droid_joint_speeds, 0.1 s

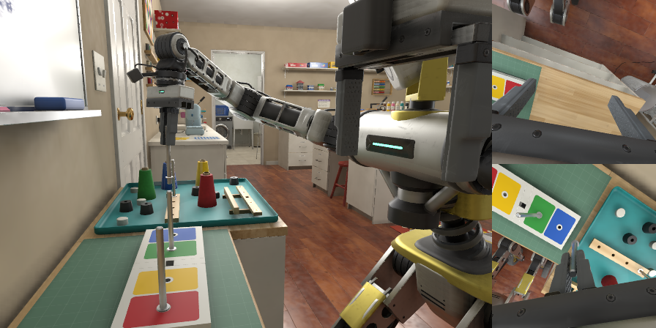R joints 111 49 -83 82 -78 107 1, 487 -277 231, 9 7 -99, 59 -81 0, 9. L joints 138 57 -101 108 125 -110 55, 340 253 269, 0 0 -100, 0 100 0, 110. Torso joints 226. Base. Camera 535 459 304, -30 -94 -18, -95 31 0

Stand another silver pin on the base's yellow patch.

[0.21, -0.58, -0.12, -0.24, 0.21, -0.06, 0.36, 1.00, 0.00, -0.01, 0.00, 0.00, 0.00, 0.00, 0.00, 0.00, 0.001, 0.000, 0.000, 0.00]
